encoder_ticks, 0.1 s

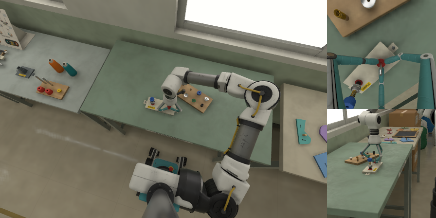R joints 118 11 -118 99 -69 65 64, 438 76 903, 0 0 -100, -97 -22 0, 19, tips 0 -15 166, 14 8 167, -14 8 167. Torso joints 306. Camera 94 12 1805, 34 10 -93, 28 -96 0
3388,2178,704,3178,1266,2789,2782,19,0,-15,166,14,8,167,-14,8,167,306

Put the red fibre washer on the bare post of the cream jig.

3382,2176,699,3179,1259,2782,2785,4,0,-10,164,9,6,164,-9,4,164,306
